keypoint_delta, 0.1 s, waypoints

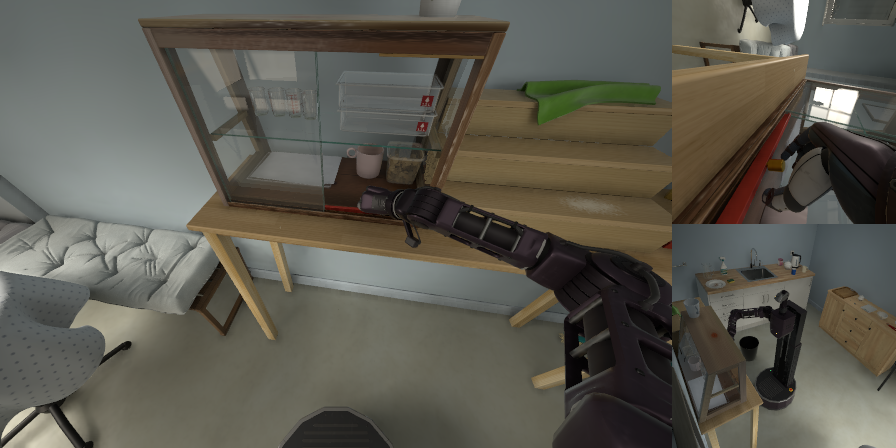R 99 392 470, 13 58 81, -99 0 16, 26, tips 13 13 105, 12 65 106, 5 37 62, -8 34 55, -18 33 50. Base. Head 0 45. Camera 1450, 0 71 71, 100 0 0

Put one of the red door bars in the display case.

R504485490496500500504500499t500500500m500500500r500500499l500500500 B500500500 E498500
